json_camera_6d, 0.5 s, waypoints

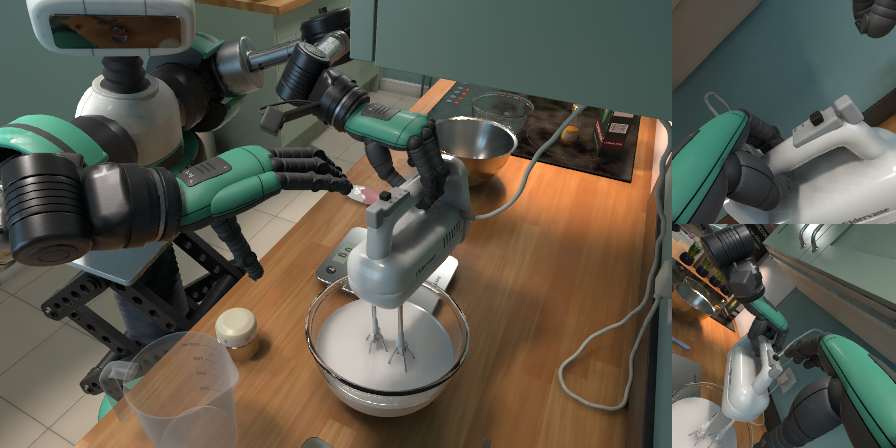R -46 -1 514, 53 49 69, 62 -78 8, 96, tips 15 -13 123, 21 106 124, 4 106 125, -13 107 122, -28 104 102. L 108 -29 629, 44 84 31, -71 11 70, 0, tips 13 -40 121, 22 -52 121, 6 -48 122, -10 -44 56, -22 -42 51. Base. Camera 632, 0 -80 -61
{"right": {"position": [-0.046, -0.001, 0.514], "rotation": [-0.577, -0.382, 0.722, 0.620, -0.780, 0.082], "gripper": 0.096, "thumb": [0.015, -0.013, 0.123], "index": [0.021, 0.106, 0.124], "middle": [0.004, 0.106, 0.125], "ring": [-0.013, 0.107, 0.122], "little": [-0.028, 0.104, 0.102]}, "left": {"position": [0.108, -0.029, 0.629], "rotation": [-0.555, 0.526, -0.644, -0.708, 0.108, 0.698], "gripper": 0.000, "thumb": [0.013, -0.040, 0.121], "index": [0.022, -0.052, 0.121], "middle": [0.006, -0.048, 0.122], "ring": [-0.010, -0.044, 0.056], "little": [-0.022, -0.042, 0.051]}, "base": [0.000, 0.000, 0.000]}

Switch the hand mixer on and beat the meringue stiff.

{"right": {"position": [-0.047, -0.001, 0.514], "rotation": [-0.577, -0.382, 0.722, 0.619, -0.781, 0.082], "gripper": 0.096, "thumb": [0.015, -0.013, 0.123], "index": [0.021, 0.105, 0.125], "middle": [0.004, 0.106, 0.125], "ring": [-0.013, 0.107, 0.122], "little": [-0.028, 0.104, 0.103]}, "left": {"position": [0.120, -0.050, 0.651], "rotation": [-0.541, 0.527, -0.655, -0.715, 0.121, 0.688], "gripper": 0.000, "thumb": [0.019, -0.074, 0.101], "index": [0.020, -0.038, 0.114], "middle": [0.004, -0.037, 0.115], "ring": [-0.010, -0.043, 0.056], "little": [-0.021, -0.041, 0.052]}, "base": [0.000, 0.000, 0.000]}
